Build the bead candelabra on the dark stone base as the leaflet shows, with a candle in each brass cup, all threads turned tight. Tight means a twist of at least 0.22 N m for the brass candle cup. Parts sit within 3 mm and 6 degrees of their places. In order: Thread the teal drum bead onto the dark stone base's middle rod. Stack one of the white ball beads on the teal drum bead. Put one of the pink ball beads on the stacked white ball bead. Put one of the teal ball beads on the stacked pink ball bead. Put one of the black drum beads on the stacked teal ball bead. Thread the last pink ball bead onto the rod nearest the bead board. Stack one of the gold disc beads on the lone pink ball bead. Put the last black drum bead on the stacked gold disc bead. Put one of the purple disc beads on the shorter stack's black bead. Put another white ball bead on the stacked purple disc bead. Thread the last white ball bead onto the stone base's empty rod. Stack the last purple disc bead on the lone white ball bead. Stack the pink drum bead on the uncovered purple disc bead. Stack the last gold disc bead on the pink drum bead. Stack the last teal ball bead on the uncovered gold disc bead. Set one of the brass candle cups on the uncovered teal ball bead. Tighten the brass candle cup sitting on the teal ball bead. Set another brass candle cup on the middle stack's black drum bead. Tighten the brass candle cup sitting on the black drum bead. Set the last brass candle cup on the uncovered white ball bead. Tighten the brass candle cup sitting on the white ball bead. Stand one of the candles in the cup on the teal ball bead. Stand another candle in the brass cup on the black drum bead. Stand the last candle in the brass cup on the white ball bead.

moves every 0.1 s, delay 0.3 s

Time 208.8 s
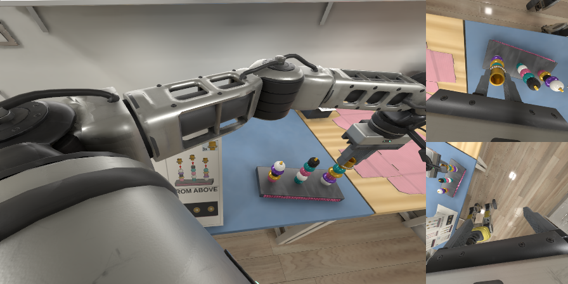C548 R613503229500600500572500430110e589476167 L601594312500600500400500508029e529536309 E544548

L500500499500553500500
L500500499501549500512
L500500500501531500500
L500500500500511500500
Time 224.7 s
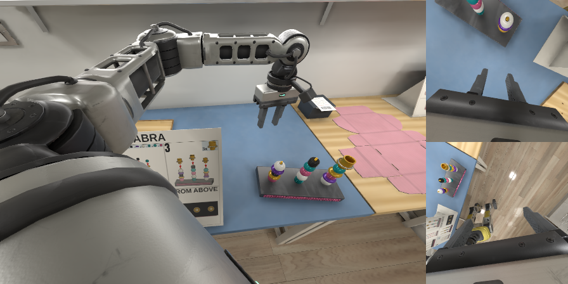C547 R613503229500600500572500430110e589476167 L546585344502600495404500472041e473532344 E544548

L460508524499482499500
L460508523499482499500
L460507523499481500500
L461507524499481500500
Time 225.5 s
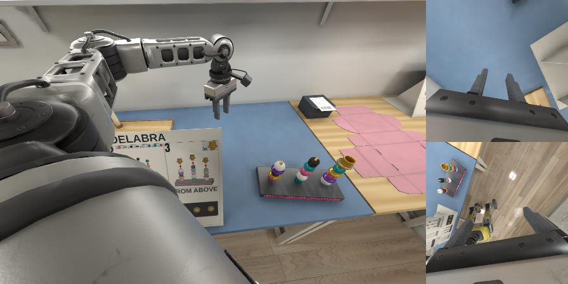C547 R613503229500600500572500430110e589476167 L511592365507600494435500424041e441535339 E544548

L458508518499481499500
L456508516499481499500
L455507514500482500500
L455507512500482500500
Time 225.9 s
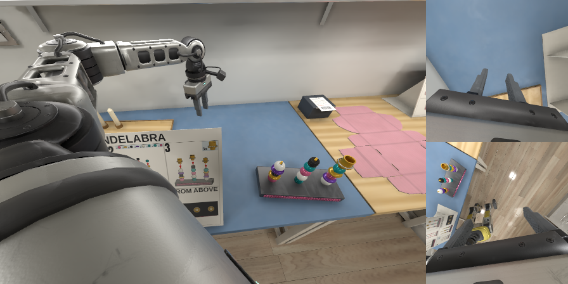C547 R613503229500600500572500430110e589476167 L492595374510599496459500409041e429535334 E544548

L455508510500482499500
L454508507500482499500
L454507505500481499500
L454506503501481499500
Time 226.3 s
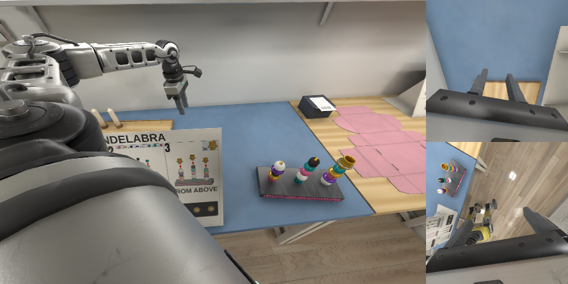C547 R613503229500600500572500430110e589476167 L472598381512599498487500401041e420533328 E544548

L453507501501482499500
L453507498500482499500
L454507496500482499500e485497482
L454506495501482499500e486498481
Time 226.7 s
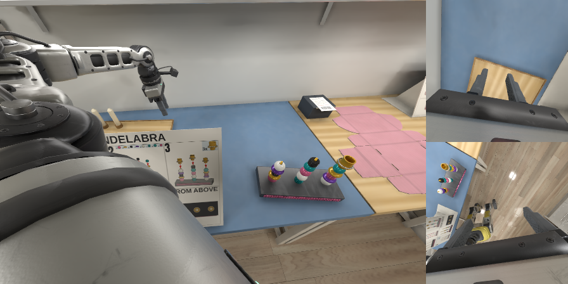C547 R613503229500600500572500430110e589476167 L452602383514599502516500401041e411531320 E544548

L454506493501481499500e487497481
L454507490500481500500
L455506489500482499500
L454506488501482499500
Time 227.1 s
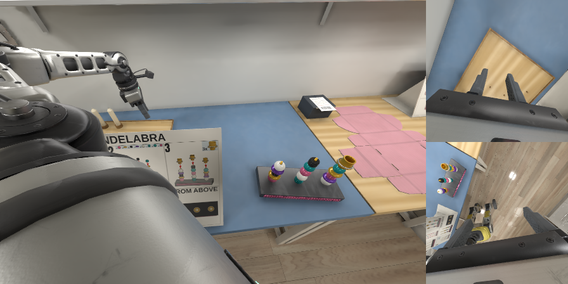C547 R613503229500600500572500430110e589476167 L431604382515599507543500410041e405529312 E544548

L455506487501482500500
L455505487501482500500e492500483
L455505487501481499500
L455506487501481499500
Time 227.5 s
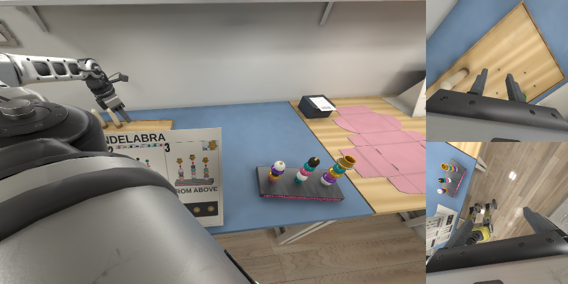C548 R613503229500600500572500430110e589476167 L410607377513598512567500426041e400527304 E544548

L457506487501483500500
L474503493500490500500
L492501498
hold
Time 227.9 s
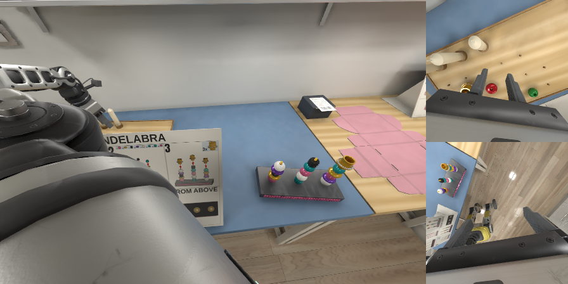C547 R613504229500600500572500430110e589476167 L390610371510598516586500448041e397527298 E544548

L501500500
hold
hold
L480502495501492500500
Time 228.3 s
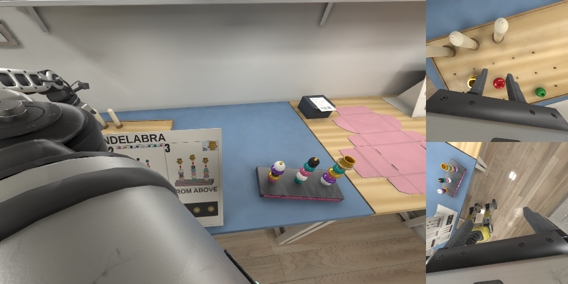C548 R613504229500600500572500430110e589476167 L383611369509598517590500456041e397528297 E544548

L461505489501484500500
L459506488501484500500
L468505491501487500500
L482502495500492500500
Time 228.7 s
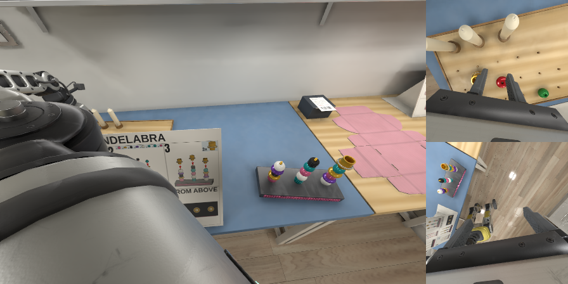C548 R613504229500600500572500430110e589476167 L377612368507598519593500464041e397528296 E544548

hold
hold
hold
Re500500501 L500511500e500509500
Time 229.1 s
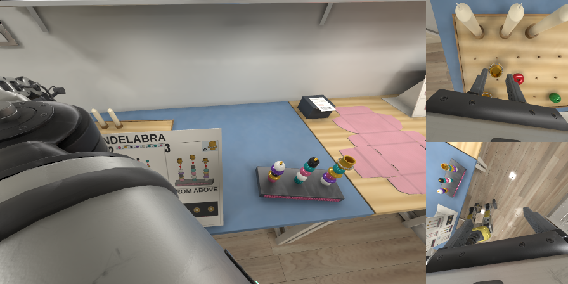C547 R613504229500600500572500430110e589476167 L366613365505598520598500480041e397531296 E544548

L500521500
L500523501
L499520500
L500512500
hold
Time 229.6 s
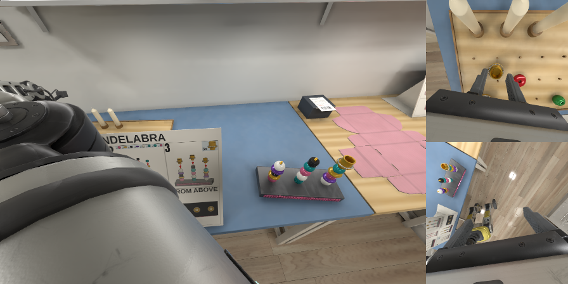C547 R613503229500600500572500430110e589476167 L366618365505598520598500480041e397534297 E544548

hold
L500500500500500500478
hold
hold
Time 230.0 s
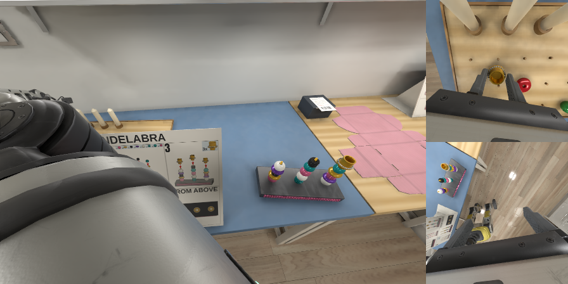C547 R613503229500600500572500430110e589476167 L366624365504598520598500479041e398537299 E544548

hold
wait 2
L504485499500501500500
L511471498500503500500
L525472495500504500500
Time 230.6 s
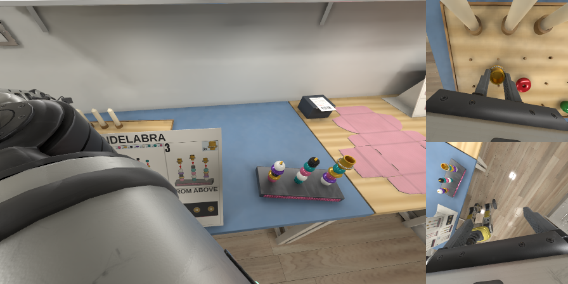C547 R613503229500600500572500430110e589476167 L366624365504598520598500479029e398537299 E544548

L541481494501504500500
L549485493500505500500e497474481
L552486492500506499500e499477485
L553486492500506499500e501478490
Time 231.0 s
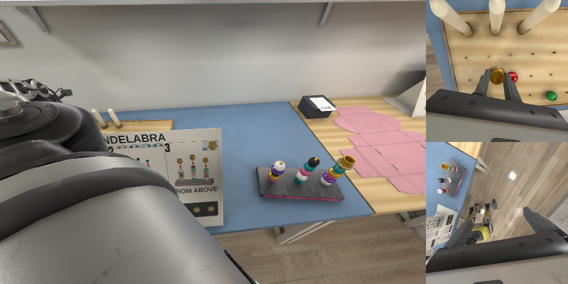C547 R613503229500600500572500430110e589476167 L374614363505598520597501475029e396529294 E544548

L554486491500505499500e502481493
L554487491500505499500e503484496
L553487492500505500500e503486498
L553486492499505500500
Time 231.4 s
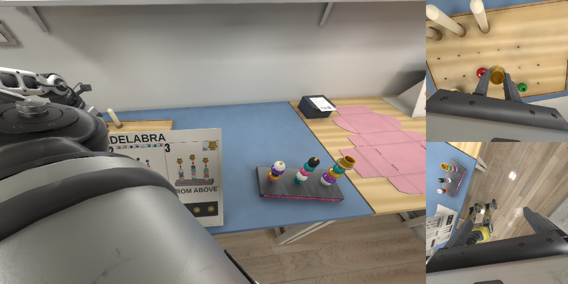C547 R613503229500600500572500430110e589476167 L397607360506598520594501467029e395517287 E544548

L553486492499506499500
L554487492500506499500
L554487491500505499500
L553486491500505500500e503502512
